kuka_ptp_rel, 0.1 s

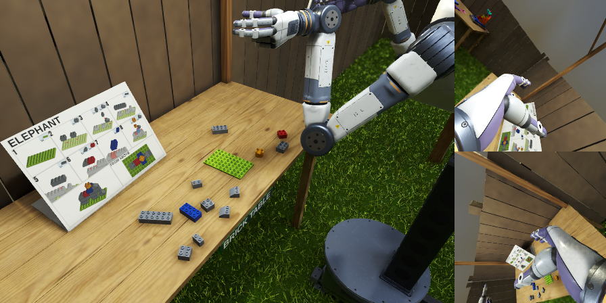R joints 32 33 -10 133 -120 66 -63, 498 -83 482, 16 98 7, 90 -12 -41, 96, tips 15 -12 123, 21 106 124, 4 106 125, -13 107 122, -28 104 102. L joints 30 17 2 137 -56 -96 107, 455 457 521, 86 52 0, 52 -86 0, 96, tips 15 12 123, 23 -106 124, 6 -106 125, -10 -40 67, -22 -39 63. Torso joints 754. Base. Camera -49 1059 735, 53 -58 -62, -73 -68 0

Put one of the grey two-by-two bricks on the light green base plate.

L: SET_little({little_x 0.9, little_y 0.8, little_z -2.1})
